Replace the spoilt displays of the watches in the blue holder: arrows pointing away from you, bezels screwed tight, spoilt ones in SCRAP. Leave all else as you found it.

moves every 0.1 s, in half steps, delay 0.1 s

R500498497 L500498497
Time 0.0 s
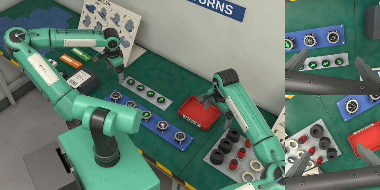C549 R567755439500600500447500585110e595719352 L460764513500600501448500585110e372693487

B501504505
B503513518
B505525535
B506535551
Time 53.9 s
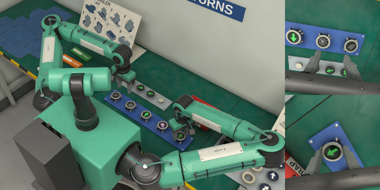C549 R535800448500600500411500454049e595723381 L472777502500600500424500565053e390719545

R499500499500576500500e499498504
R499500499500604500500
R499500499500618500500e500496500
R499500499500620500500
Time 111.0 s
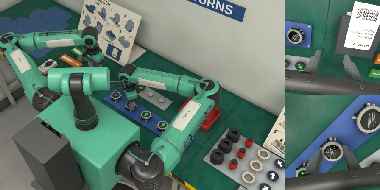C549 R476800496500600500451500587049e557732450 L434777534500600500424500565053e342731529

R501498499500378500500e499504501
R500498497500378500500
R500498497500378500500
R500500497500378500500
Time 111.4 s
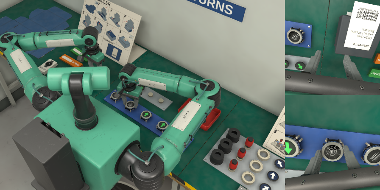C549 R476800496500600500402500518049e557733450 L434777534500600500424500565053e342731529

R500498497500378500500
R500498497500384500500
R500498497500404500500
R500498497501428499500
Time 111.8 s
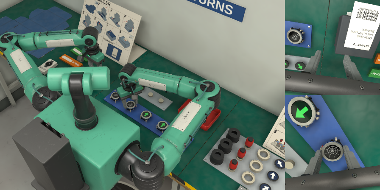C549 R476800496500600500419499441049e557734450 L434777534500600500424500565053e342731529

R501498499501460499500
hold
hold
hold
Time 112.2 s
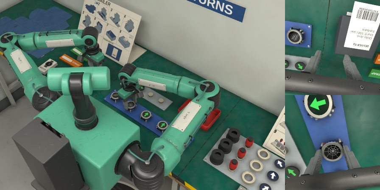C549 R476800496500600500431500428049e557734450 L434777534500600500424500565053e342731529

R500500497500500500510
R500500497500500500508
hold
hold
R500498497500526500500
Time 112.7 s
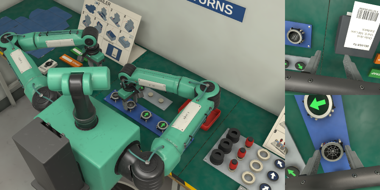C549 R476801496500600500431500428057e557734450 L434777534500600500424500565053e342731529

R500498497500572500500
R500498497500604500500e496490502
R500498497500616500500
R500496497500618500500
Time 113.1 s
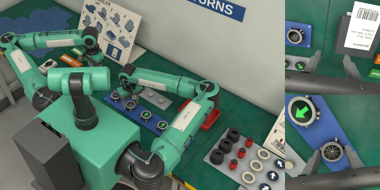C549 R476801496500600500404500473057e557733450 L434777534500600500424500565053e342732529

R501496499501618501500
R501498499503618500500
R500500497500618500500
R500500497500618500500
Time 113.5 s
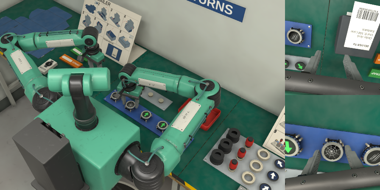C549 R476800496500600500417500556057e557732450 L434777534500600500424500565053e342731529

R500498497500618500500
R500498497500618500500
R500498497500618500500
R500498497500618500500e496486502
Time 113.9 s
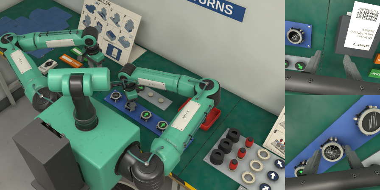C549 R476801496500600500488500599057e557731450 L434777534500600500424500565053e342731529

R500498497501618499500
R501498499501618499500
R501498499501618501500
R501498499501618501500
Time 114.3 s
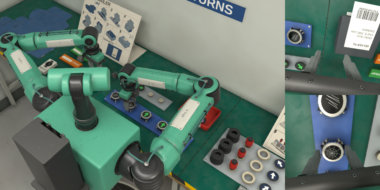C549 R476800496500600500567500574057e556728450 L434777534500600500424500565053e342731529

R500498497500618500500
R500498497500604500500
R500498497500580500500
R500498497500550500460
